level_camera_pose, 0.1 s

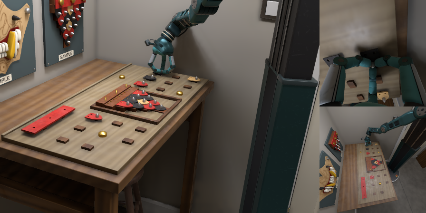R 49 576 1732, 0 100 0, 92 0 39, 11, tips 0 -13 136, 12 7 136, -12 7 136. Base. Camera 601, 3 39 92, 100 -7 0
R512644683500600500592500539011t500500500i500500500m500500500 B500500500

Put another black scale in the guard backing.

R512644683500600499592500539008t500499500i496498500m499500500
